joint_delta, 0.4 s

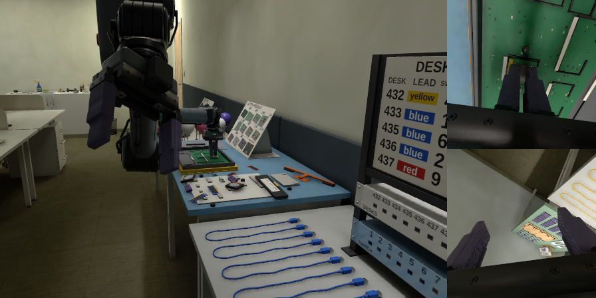R joints -6 6 94 134 4 -98 -44, -14 -706 389, -10 -67 -74, 75 43 -49, 94. L joints 6 4 34 82 16 -89 40, 385 506 41, 0 0 -100, -100 0 0, 12. Torso joints 624. Base. Camera -19 -1100 490, 27 93 -25, 96 -27 1

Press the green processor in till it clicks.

L501499501495499505499495 B500500500
